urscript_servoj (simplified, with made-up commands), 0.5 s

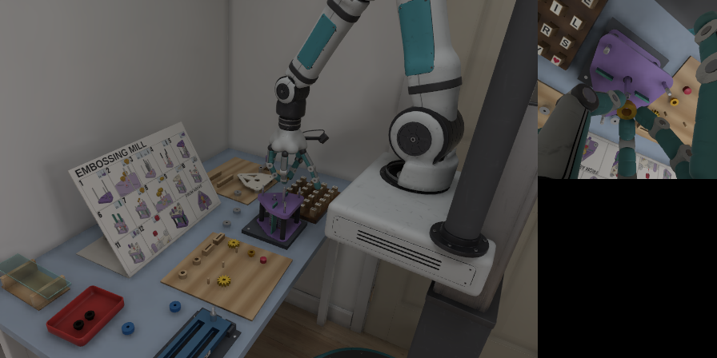R joints 9 11 137 0 32 -84, 407 -52 190, 0 0 -100, 24 97 0, 17, tips 0 -17 146, 94 -31 143, 9 13 147, -10 13 147, -94 -31 142. Torso joints 721. Base. Camera -65 792 686, 47 -75 -46, -83 -55 5
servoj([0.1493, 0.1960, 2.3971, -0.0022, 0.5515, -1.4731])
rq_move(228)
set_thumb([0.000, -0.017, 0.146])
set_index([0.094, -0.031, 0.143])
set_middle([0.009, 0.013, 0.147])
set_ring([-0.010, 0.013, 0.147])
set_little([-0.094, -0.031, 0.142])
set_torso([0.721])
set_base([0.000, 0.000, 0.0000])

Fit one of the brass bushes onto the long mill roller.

servoj([0.1480, 0.2304, 2.4008, -0.0033, 0.5140, -1.4641])
rq_move(252)
set_thumb([0.000, -0.011, 0.143])
set_index([0.094, -0.031, 0.142])
set_middle([0.007, 0.009, 0.145])
set_ring([-0.008, 0.008, 0.144])
set_little([-0.094, -0.031, 0.143])
set_base([0.000, 0.000, 0.0001])
